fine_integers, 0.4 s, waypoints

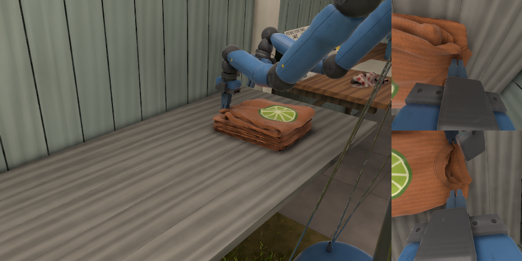R 610 -131 147, 7 41 -91, 99 5 10, 4. L 619 32 85, 6 6 -100, 100 5 6, 3. Base. Camera -287 1162 652, 62 -66 -42, -72 -69 0
60976,-13068,14698,-19516,-20871,-5291,413,61909,3196,8464,21572,22738,1263,308,0,0,0

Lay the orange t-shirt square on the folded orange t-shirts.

60998,-13067,14677,-19516,-20869,-5287,706,63334,4622,8240,21877,23044,624,514,-9,3,0
